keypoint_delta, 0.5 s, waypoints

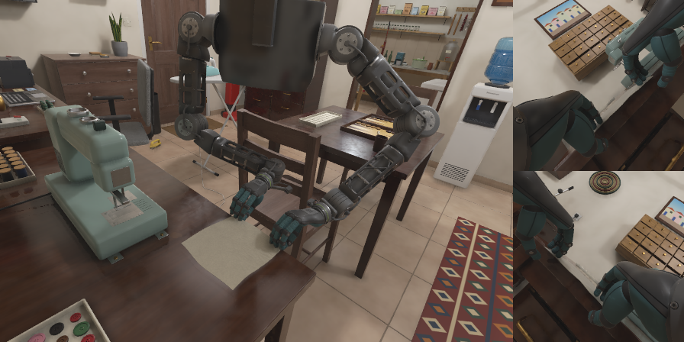R -2 514 660, -44 71 -56, -27 -69 -67, 27, tips 15 26 125, 21 68 126, 4 68 125, -12 68 122. L 107 516 556, -52 71 -48, 64 70 33, 27, tips 15 -28 124, 21 -72 125, 4 -70 125, -12 -65 122. Camera 512, 4 47 88, 100 -8 0

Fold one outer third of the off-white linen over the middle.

R496489494497492493503509508t500506500i500494500m500494500r500489500 L493490498495494498507507504t500496501i500509500m500508500r500507500
